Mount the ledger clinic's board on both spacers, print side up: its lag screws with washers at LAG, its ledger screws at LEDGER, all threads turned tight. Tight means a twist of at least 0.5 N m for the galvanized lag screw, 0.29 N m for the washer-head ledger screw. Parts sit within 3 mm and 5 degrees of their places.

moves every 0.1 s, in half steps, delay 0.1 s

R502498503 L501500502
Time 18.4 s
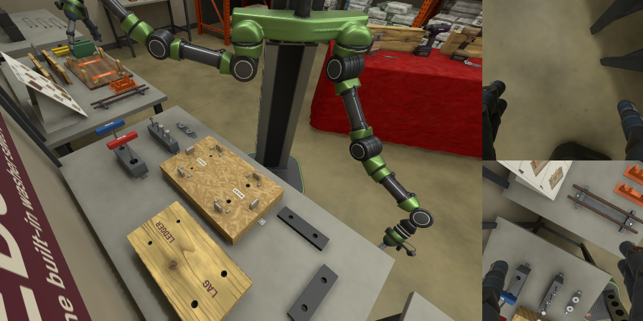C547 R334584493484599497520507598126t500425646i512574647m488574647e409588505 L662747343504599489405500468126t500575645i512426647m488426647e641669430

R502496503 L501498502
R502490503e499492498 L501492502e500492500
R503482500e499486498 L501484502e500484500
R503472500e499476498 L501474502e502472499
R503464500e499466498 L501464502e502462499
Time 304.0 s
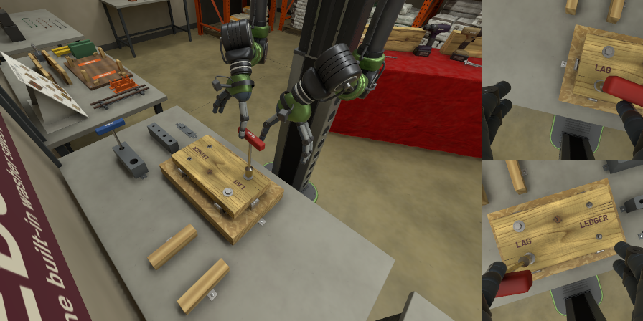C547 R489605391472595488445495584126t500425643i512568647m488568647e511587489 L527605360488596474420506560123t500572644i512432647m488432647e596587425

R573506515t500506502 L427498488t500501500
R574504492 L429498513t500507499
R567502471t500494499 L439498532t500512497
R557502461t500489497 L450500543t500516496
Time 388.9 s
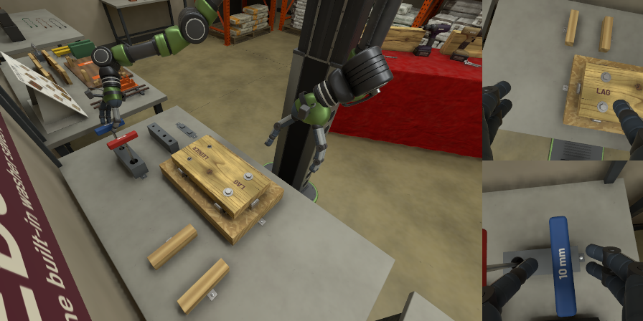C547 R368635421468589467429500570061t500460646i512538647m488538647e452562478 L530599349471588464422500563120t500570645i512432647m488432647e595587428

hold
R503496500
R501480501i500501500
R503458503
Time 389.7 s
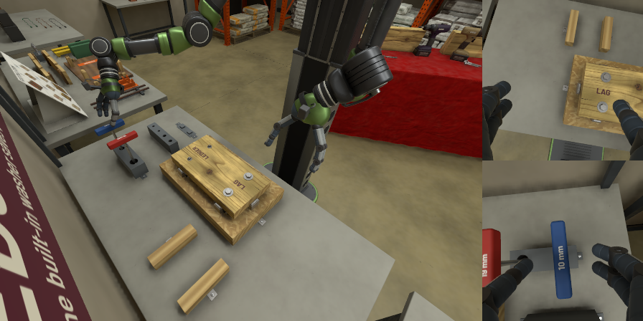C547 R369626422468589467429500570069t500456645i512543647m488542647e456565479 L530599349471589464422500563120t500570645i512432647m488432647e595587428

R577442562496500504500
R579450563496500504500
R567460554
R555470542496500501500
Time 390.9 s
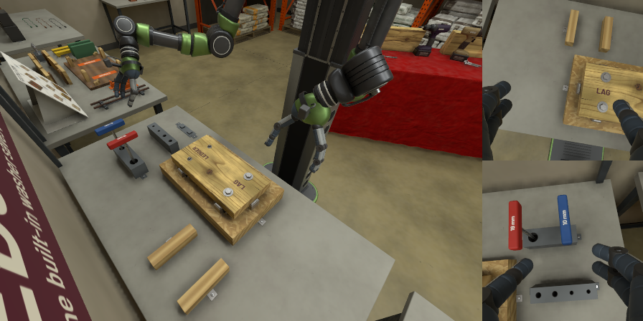C547 R385614435465587464429501570069t500456645i512543647m488542647e475579489 L531599349471588464422500563120t500570645i512432647m488432647e595587427

hold
hold
hold
hold
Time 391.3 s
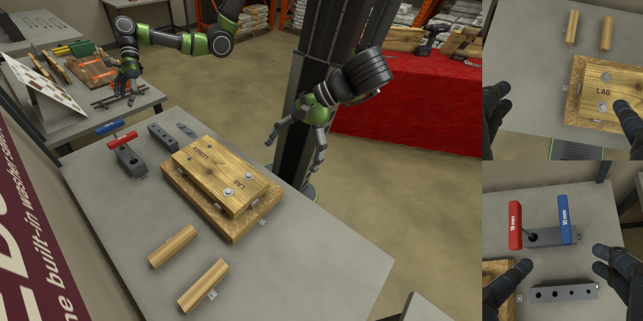C547 R385614435465587464429501570069t500456645i512543647m488542647e475579489 L531599349471588464422500563120t500570645i512432647m488432647e595587428

hold
hold
hold
hold
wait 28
done
